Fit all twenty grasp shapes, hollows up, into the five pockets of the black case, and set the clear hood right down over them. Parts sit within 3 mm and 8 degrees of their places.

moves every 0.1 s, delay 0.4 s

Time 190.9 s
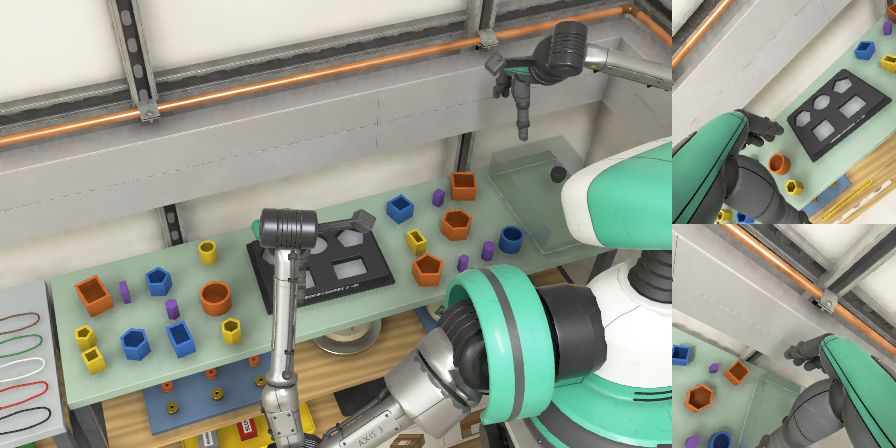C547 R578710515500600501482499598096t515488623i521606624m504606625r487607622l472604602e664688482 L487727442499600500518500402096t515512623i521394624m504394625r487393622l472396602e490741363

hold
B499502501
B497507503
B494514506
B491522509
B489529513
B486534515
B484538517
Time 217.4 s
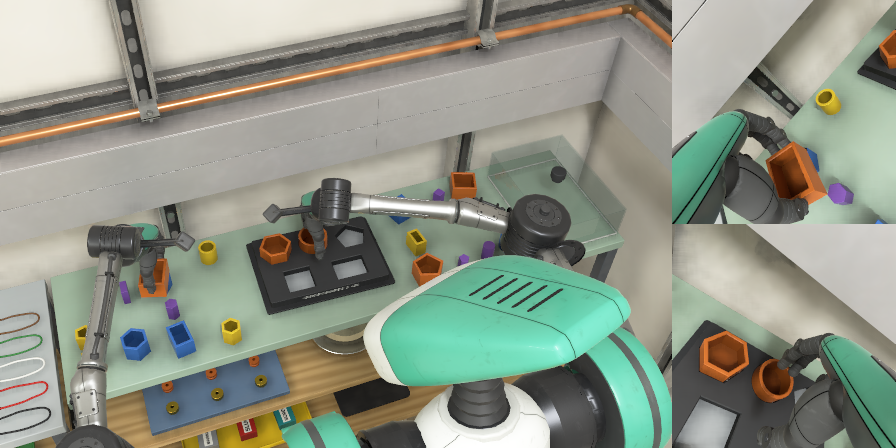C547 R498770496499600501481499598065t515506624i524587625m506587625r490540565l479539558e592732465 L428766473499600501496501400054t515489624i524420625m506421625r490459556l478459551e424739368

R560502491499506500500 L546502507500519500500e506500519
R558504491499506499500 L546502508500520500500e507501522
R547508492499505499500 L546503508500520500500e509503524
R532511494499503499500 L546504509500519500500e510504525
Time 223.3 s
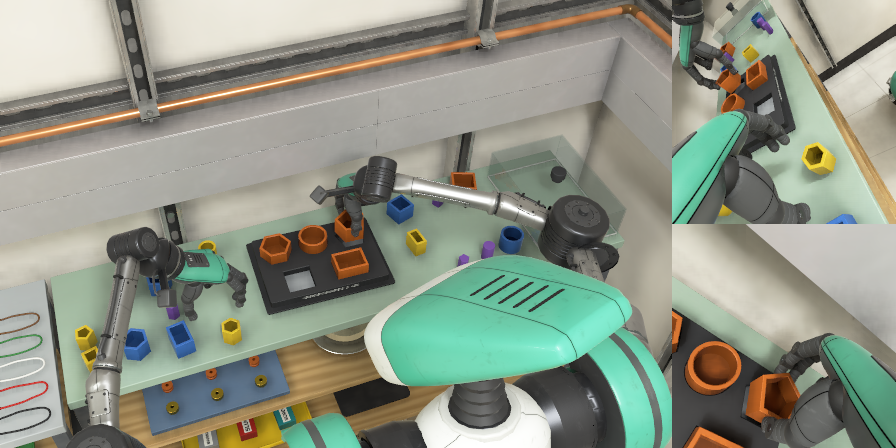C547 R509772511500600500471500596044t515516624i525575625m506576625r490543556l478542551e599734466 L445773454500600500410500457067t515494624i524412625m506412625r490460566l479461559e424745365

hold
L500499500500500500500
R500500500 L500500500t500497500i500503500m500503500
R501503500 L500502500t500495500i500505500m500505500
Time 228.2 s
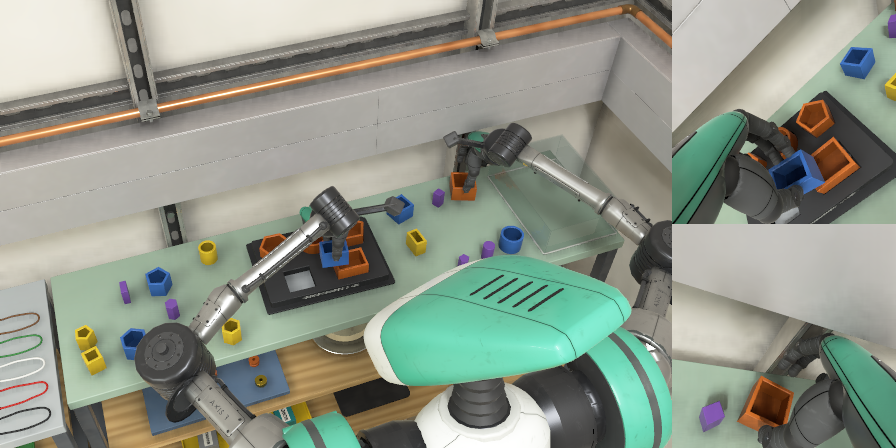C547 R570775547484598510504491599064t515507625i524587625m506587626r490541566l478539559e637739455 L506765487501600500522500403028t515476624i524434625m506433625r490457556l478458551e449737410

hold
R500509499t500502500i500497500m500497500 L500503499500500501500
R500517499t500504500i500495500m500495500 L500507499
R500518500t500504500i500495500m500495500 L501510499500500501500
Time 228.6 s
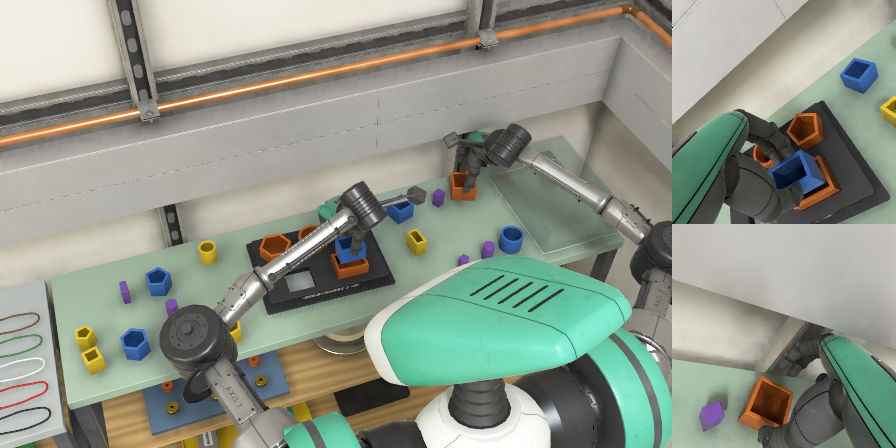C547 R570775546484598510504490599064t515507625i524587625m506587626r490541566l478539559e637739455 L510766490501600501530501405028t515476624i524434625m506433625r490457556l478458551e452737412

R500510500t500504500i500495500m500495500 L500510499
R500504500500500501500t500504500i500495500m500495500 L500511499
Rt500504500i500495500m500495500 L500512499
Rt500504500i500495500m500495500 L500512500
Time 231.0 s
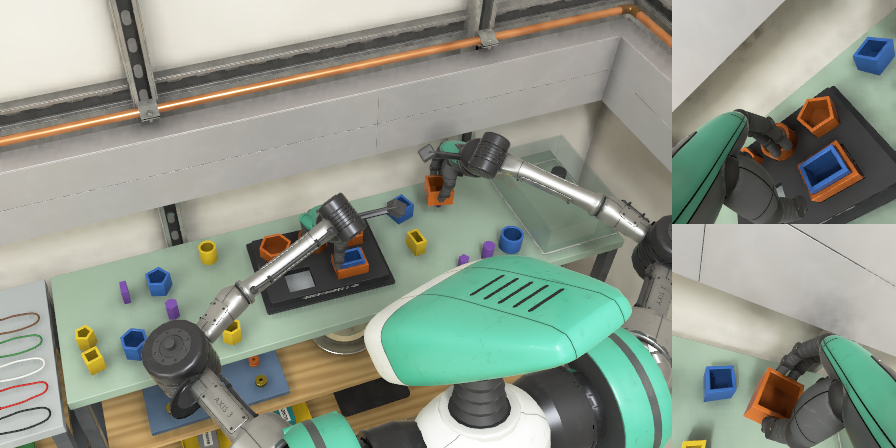C547 R549762523482598508494490599044t515516624i523575625m506575625r490542557l478541552e634734457 L497771488500600501525501403054t515488624i524419625m506419626r490459562l478461555e441739402

R453499471500495500500 L446503495500505500500e484502471
R453499471500495500500 L446502495500505500500
R454502471500495501500 L447502494500504500500
R454504471500496501500 L447503494500504500500
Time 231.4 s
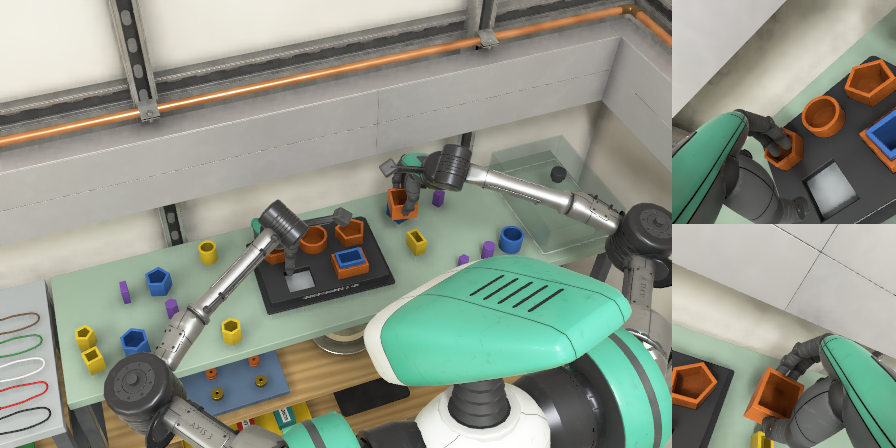C547 R530761511482598507487491599044t515516624i523575625m506575625r490542556l478542551e622733462 L475772486500600501519501402055t515488624i524418625m506418626r490460566l479461559e432741389

R455507471500496500500 L447503494500504500500
R454509471500495500500 L446502494500504500500
R456514473500495500500 L446502494500504500500
R460519475500496501500 L449501494500504500500e497497491
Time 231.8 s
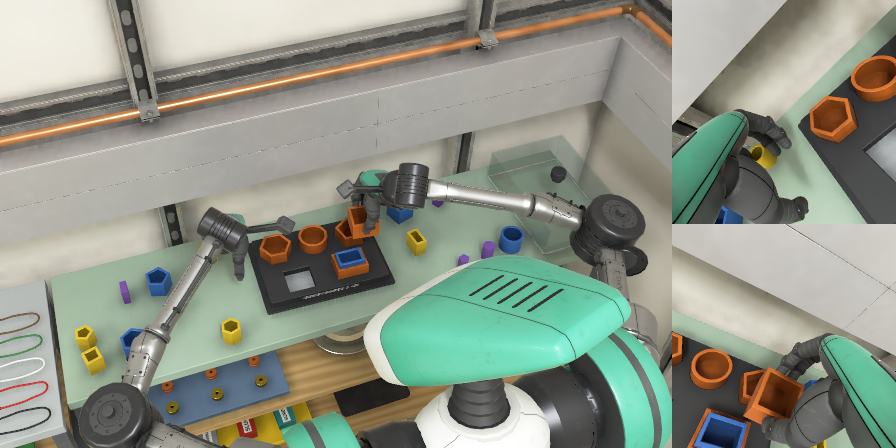C547 R510761499481598505481491598044t515516624i523575625m506575625r490542556l478542551e607732465 L454773484500600501513501401055t515488624i524418625m506418626r490460566l479461559e427741379

R470521481500497501500 L457500497500504500500
R481519488500497501500 L468498499
R492512494 L484499500
R498505498 L495499500
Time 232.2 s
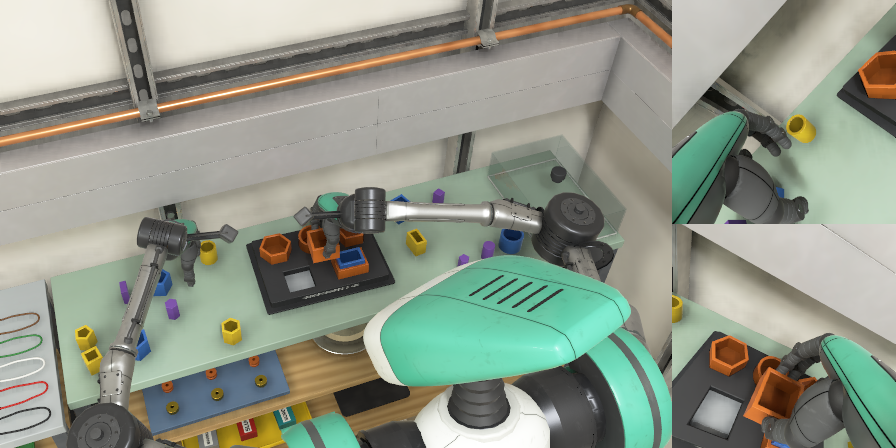C547 R492766488481598504474491596044t515516624i523575625m506575625r490542556l478542551e591734465 L432774482500600500506500400055t515488624i524418625m506418626r490460566l479461559e426742374

hold
hold
R500503500499500500500 L500509500t500497500i500503500m500503500
R500507500 L500516500500501501500t500495500i500505500m500505500
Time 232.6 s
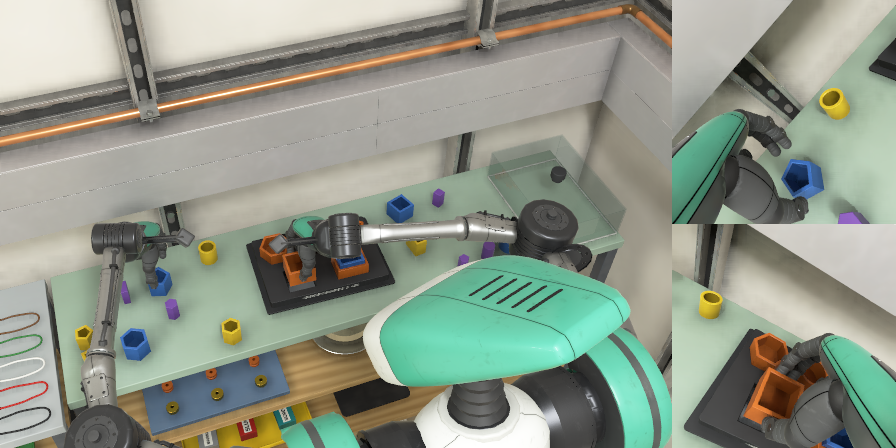C547 R485773483480598503471491595044t515516624i523575625m506575625r490542556l478542551e587736465 L421774482500600500503500400055t515488624i524418625m506418626r490460566l479461559e426741375

R501509500499500500500 L500517499t500495500m500505500
R501509499 L500509499t500495500i500505500m500505500
R501509499 L500504499t500496500i500505500m500506500
R500509499 Lt500496500i500505500m500506500
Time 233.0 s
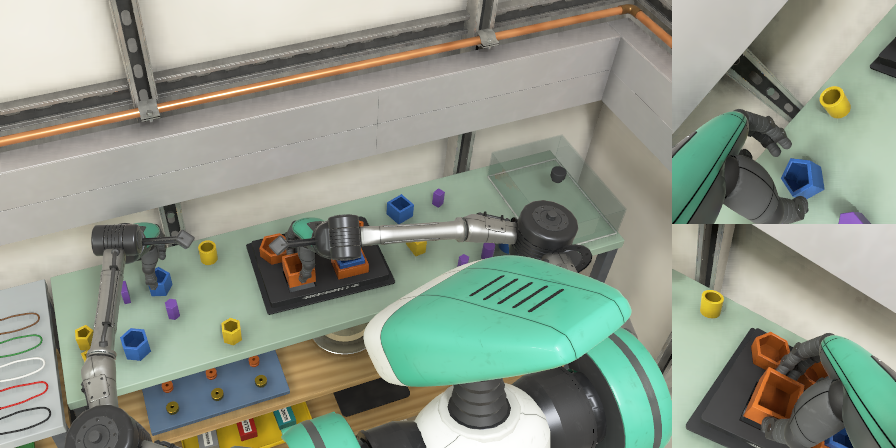C547 R485774483480598503471492595044t515516624i523575625m506575625r490542556l478542551e587737465 L421777482500600500503500400051t515486624i524421625m506421626r490460566l479461559e426742374

R500506500 Lt500496500i500505500m500506500
Lt500496500i500505500m500506500
Lt500501500i500505500m500501500
Lt500494499i499503500m500503499
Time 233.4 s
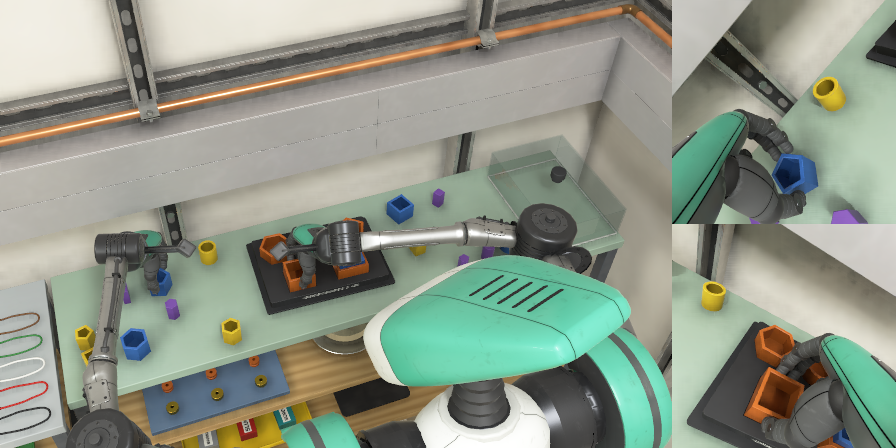C547 R485778483480598502471492596044t515516624i523575625m506575625r490542556l478542551e587739465 L421780482499600500503500400039t515481624i524427625m506428626r490460566l479461559e426743374

Lt501480495i499507498m500508496r500500497l500499498
Lt502469491i498512496m500513494l501500497
Rt501526494i499487498m500488497 Lt502476494i499510497m500511496r500500497l501499497
Rt500509499i500496499m500496499 Lt502476494i498512497m500512496r500500497l501499497
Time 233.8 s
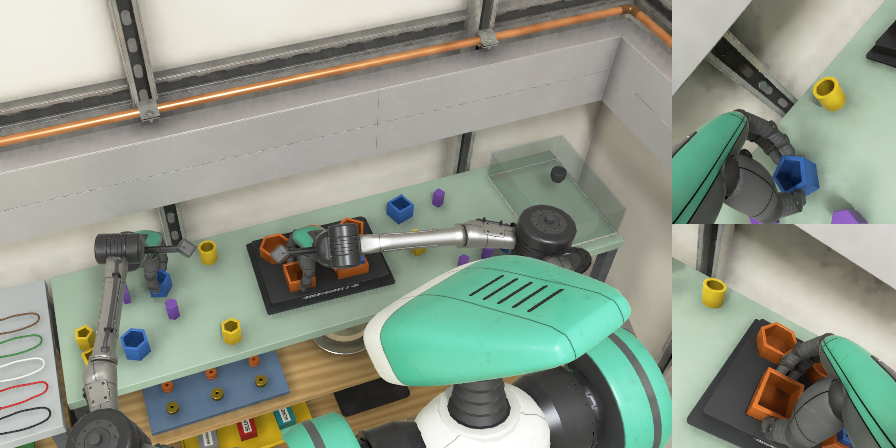C547 R485779483480598502471492595044t515516624i523575625m506575625r490542556l478542551e587739465 L421780482499600500503500400036t515482625i524431626m506430626r490460566l479461559e426743374

R500498500t500499500i500501500m500501500 L502499500r500500497
Rt500499500i500501500m500501500 L508497501i498511497r500500497l500500498
R500498500t500499500i500502500m500502500 L517495502r500500497l500500498
R501489499t500498500i500502500m500502500 L527490504500498500500
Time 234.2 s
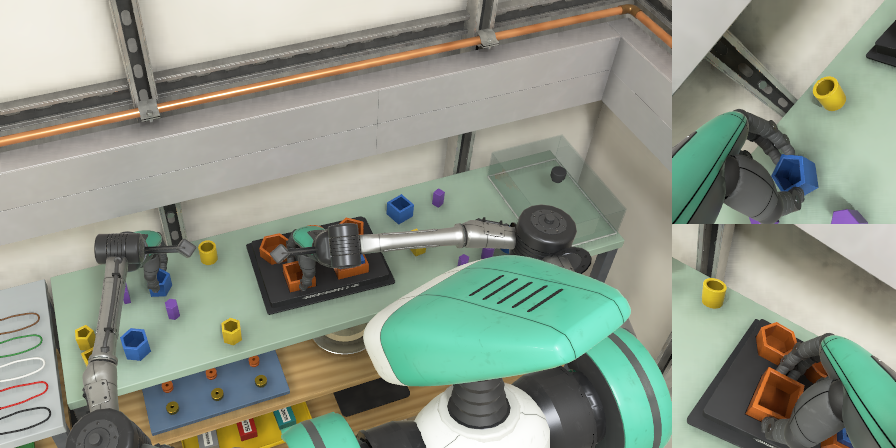C547 R485779483480598502471492595045t515516624i523576625m506576625r490542556l478542551e587739465 L421780482499600500503500400033t515478624i524431625m506431625r490460563l479460556e426743374

R503479500t500495500i500506500m500505500r500499501l500499501 L536486507500496500500r500499497l500499498
R516480503500498499500t500494500i500507500m500507500r500497503l500498504 L544482510500496500500t502475493i498512497m500513496l500499498e503492511
R531489507500496498500t500496500i500505500m500505500r500498506l500499503 L550482511500496500500t503472491i498514496m500514495
R545495511500494497500t500499500l501499505 L552482513500496500500t503469490i498515496m500516495r500499499l500499499
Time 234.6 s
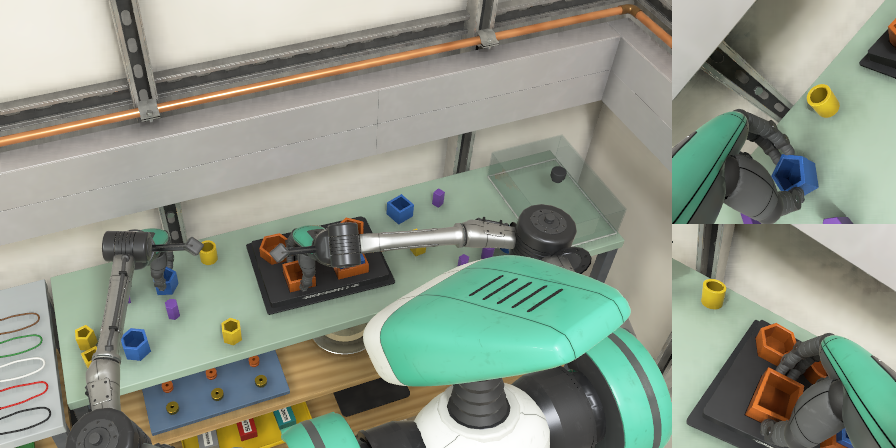C547 R485777483480598502471492596050t515513625i524578625m506578625r490542556l478542551e587738465 L427778482499600500504500400033t515478624i524431625m506431625r490460559l479460553e426743374

R552497513500494497500t500501500r500500503l501499504 L553483514500496499500t503467489i498516495m500516494
R556499513500494497500r500500502l501499504 L553484515500496499500r499499499
R556499513500494497500r500500502l500500502 L553487515500496500500r499499499
R556499513500494496500r500500502l500500502 L553489515500496500500e518492531
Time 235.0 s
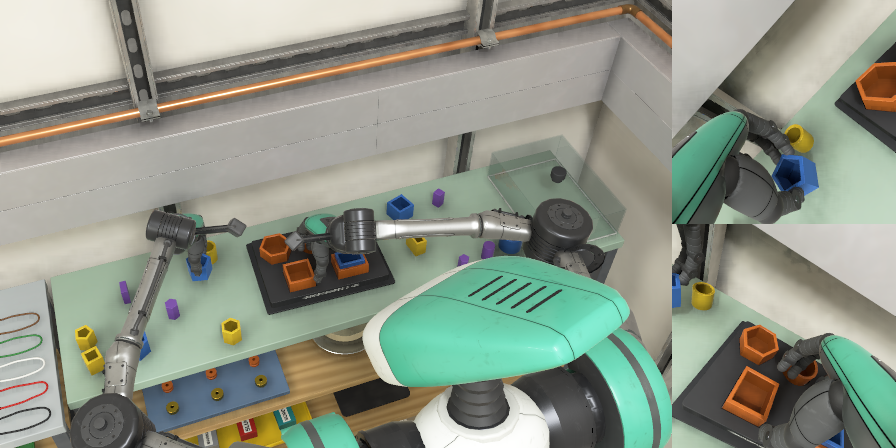C547 R496771486482598502467492594061t515508625i524584625m506584625r490540561l478540555e598736466 L446771486499600500510500400032t515478624i524431625m506431625r490459557l478459552e428740381

R555500513500494496500r500500502 L553491516500496500500e521491532
R555500513500494497500r500500502 L553493516500496500500e525492534
R555500513500494497500 L553496517500496500500e528494534
R555499513500494497500 L552498519500496500500
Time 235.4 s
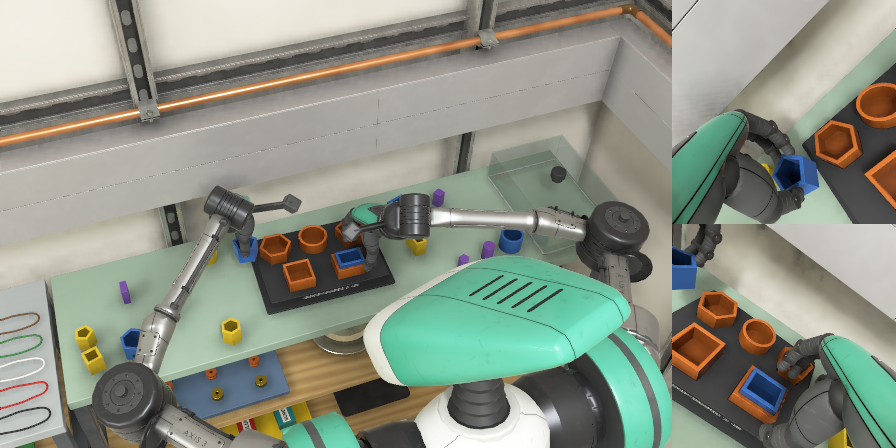C547 R519771491486599501459493591060t515509625i524584625m506584625r490540564l478539559e621736463 L467766492500600500516500401032t515478624i524431625m507431625r490458556l478458551e434738393

R555500513500494497500 L552501520500496500500
R555500513500494497500 L551504521500496500500
R555499513500495497500 L548505521500496500500
R555499513501495497500 L539504519500497500500e535495522
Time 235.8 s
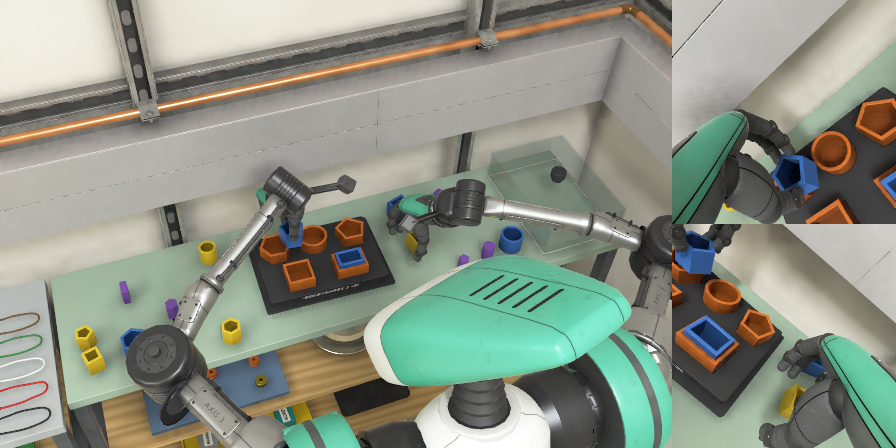C547 R541771497491600501451495587060t515509625i524584625m506584625r490540566l479539560e640736453 L488764499500600500521500402032t515478624i524431625m507431625r490458556l478458551e445735407

R555500513501494497500 L527502515501498500500
R555501513500494496500 L514500508
R553502513500494497500
R543505510500495497500
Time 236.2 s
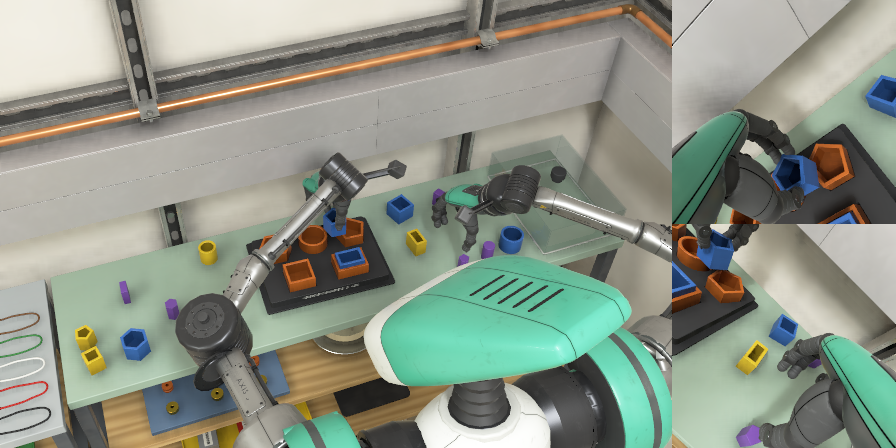C547 R564771502495600501444496583060t515509625i524584625m506584625r490540566l479539560e655736441 L508766508500600499527499404032t515478624i524431625m507431625r490458556l478458551e461734418

R531507507500497498500
R516505503
hold
R500500500
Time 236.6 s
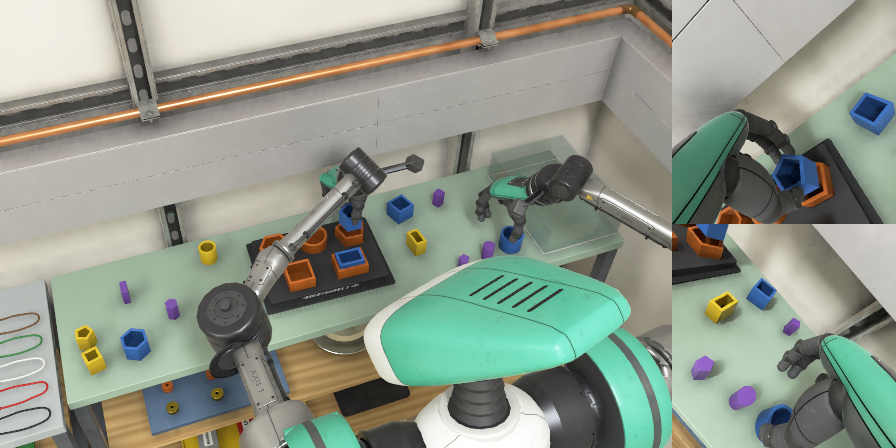C547 R585772507499600501437498578060t515509625i523584625m506584625r490540566l479539560e662736430 L511766510500600500527500404032t515478624i524431625m507431625r490458556l478458551e464734420

hold
R500501500t500502500i500497500m500497500 L500500500
R500508500t500505500i500495500m500495500 L501504499500499502500
R500515500i500495500m500495500 L501507498501499503500
R500516500500499500500t500504500i500495500m500495500 L501509498t504468489m499517493
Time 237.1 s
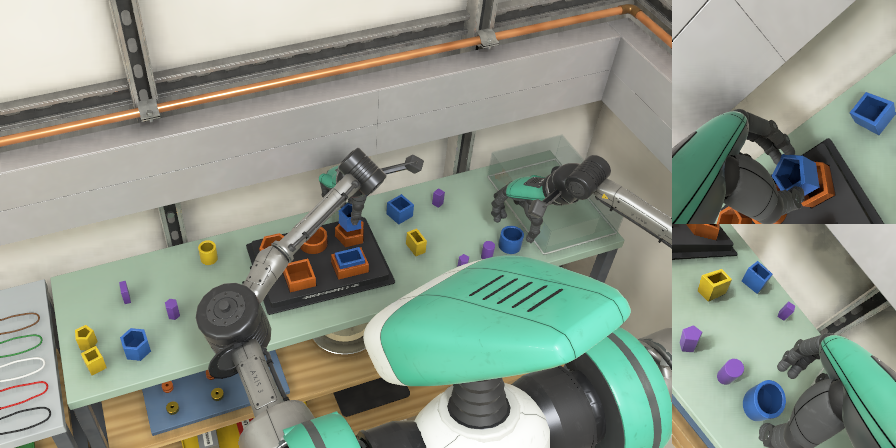C547 R589774508500600501437499577060t515509625i523584625m506584625r490540566l479539560e663736428 L511766510500600500527500404032t515478624i524431625m507431625r490458556l478458551e464734420

R500510500t500504500i500495500m500495500 L500509499
R500504500t500504500i500495500m500495500 L500511499
Rt500504500i500495500m500495500 L500512500
Rt500504500i500495500m500495500 L500511500
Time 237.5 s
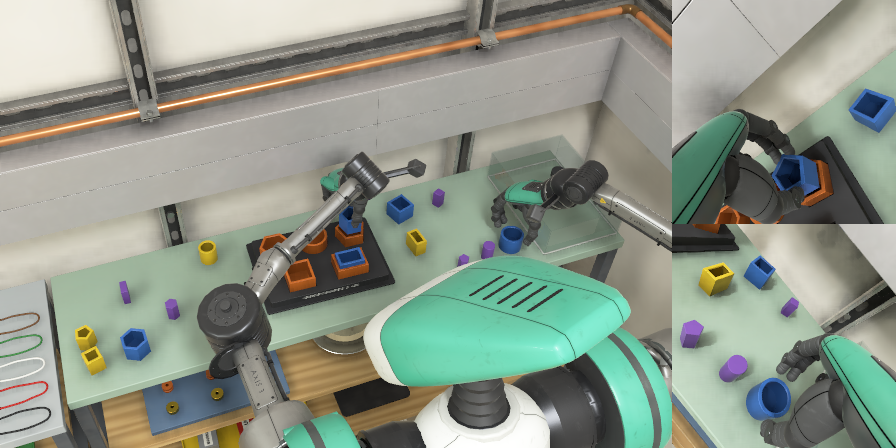C547 R589779508500600501436499577050t515514625i523579625m506579625r490540566l479539560e663736428 L511768509498600501528502404032t515478624i524431625m506431625r490458556l478458551e464735420

Rt500504500i500495500m500495500 L500509500
Rt500505499i500498499m500498499 L500505499
Rt501518496i499493498m500493497r500501498l500500498
Rt503530492i499488497m500488495r500500497l501500497
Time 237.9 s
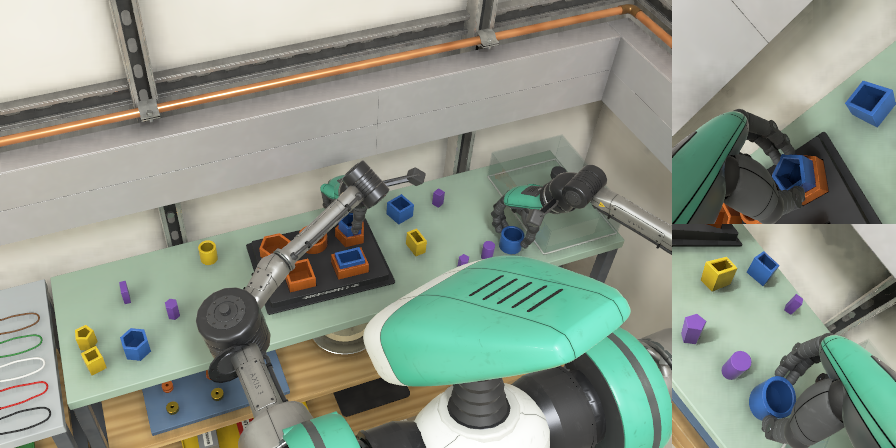C547 R589780508500600501436499577041t515517625i524573625m506573626r490540566l479539560e663736428 L511773509498600501528502404032t516478624i524431625m506431625r490458556l478458551e464737420

Rt503533490i498485496m500485494 L500499500
R500498499t503532490i498483496m499483494r500500497l501501497 Lt502475493i498512497m500512496
R499492499r500500497 Lt501491499i499504500m500504499
R498483500500501500500l501500498 Lt500501500i500499500m500499500
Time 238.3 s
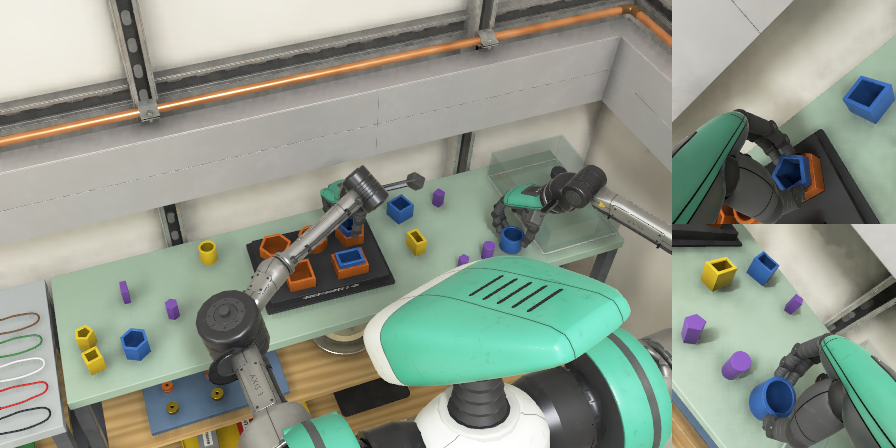C547 R589780508500600501436499577037t515520624i524572625m506572625r490541564l479539558e663736428 L511775509498600501528502404032t516478624i524431625m506431625r490458556l478458551e464738420

R491473500500503500500r500500497l500500498 Lt500501500i500499500m500499500
R483468499500506500500 L500498500t500501500i500498500m500498500
R468469499500507500500r500501497l500500498e485496523 L500492500t500502500i500498500m500498500
R456476499500508499500e478494531 L498485498500501500500t500505500i500494500m500494500r500501501l500501501
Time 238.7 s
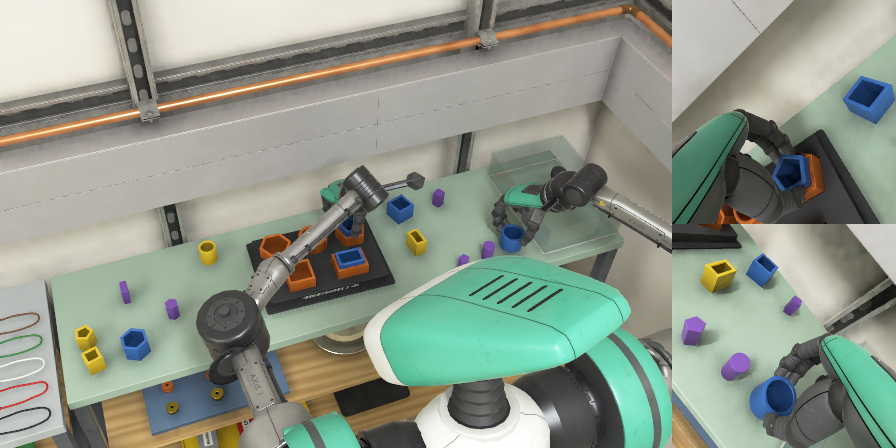C547 R589777508500600501436499577036t515520624i524572625m505571625r490540561l479540555e663736429 L511775509498600501528502404034t516479625i524430626m506431626r490458556l478458551e464738420

R447484499500508499500m501484495r500501498l500501498 L487485491500503500500t499509500i500489500m500488500r500501504l500500503
R445492498500508500500 L473492483500504500500t499509500i499490500m500489500l500501504
R444496498500507500500 L461496476500505500500t499506500r500501507l501503504e460501475
R444498498500507500500t502532490r499501499l500501499 L456497471499506499500l501502505e456502468
